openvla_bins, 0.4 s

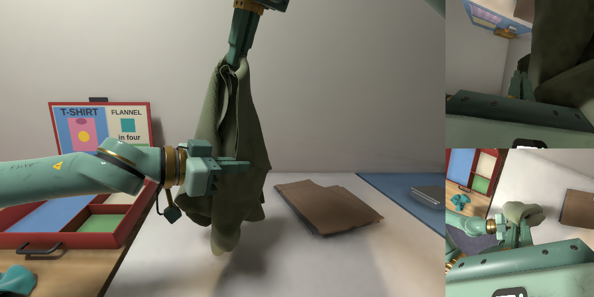R 24 -158 274, -21 76 62, 82 -21 54, 6. L 39 33 322, 90 3 44, -40 -38 83, 4. Base. Head 0 24. Camera 488, 0 -91 -41

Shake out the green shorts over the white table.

128 128 128 128 128 128 16 128 128 128 128 128 128 12 128 128 128 128 128
